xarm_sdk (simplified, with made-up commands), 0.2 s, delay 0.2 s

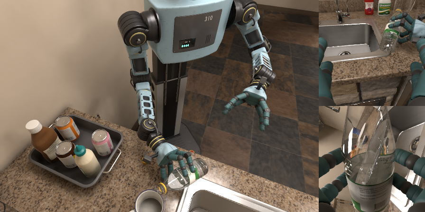R 527 -235 1016, 97 22 -8, 3 -44 -90, 49, tips 19 -35 120, 19 30 117, -19 31 117, -19 -35 121. L 438 37 1104, 56 -81 -17, -82 -57 0, 112, tips 19 66 131, 19 -66 131, -19 -66 131, -19 66 131. Camera 696 -393 1608, -62 25 -74, 38 93 0
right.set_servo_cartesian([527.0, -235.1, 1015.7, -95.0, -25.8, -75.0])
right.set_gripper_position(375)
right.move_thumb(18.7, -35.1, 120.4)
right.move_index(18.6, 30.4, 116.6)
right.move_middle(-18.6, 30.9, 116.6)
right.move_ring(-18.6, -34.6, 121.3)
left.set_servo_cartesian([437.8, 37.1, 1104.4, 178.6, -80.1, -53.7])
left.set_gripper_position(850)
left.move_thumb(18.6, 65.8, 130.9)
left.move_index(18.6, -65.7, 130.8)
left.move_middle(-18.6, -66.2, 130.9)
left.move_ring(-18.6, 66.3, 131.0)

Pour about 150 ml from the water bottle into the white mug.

right.set_servo_cartesian([528.4, -240.6, 1012.4, -95.3, -16.1, -75.0])
right.set_gripper_position(263)
right.move_thumb(18.6, -18.3, 115.5)
right.move_index(18.6, 9.4, 108.1)
right.move_middle(-18.6, 10.9, 108.6)
right.move_ring(-18.6, -10.0, 113.0)
left.set_servo_cartesian([437.7, 37.1, 1104.4, 178.6, -80.1, -53.8])
left.move_thumb(18.6, 66.4, 130.7)
left.move_index(18.6, -66.0, 130.7)
left.move_middle(-18.6, -66.0, 130.2)
left.move_ring(-18.6, 65.6, 130.7)
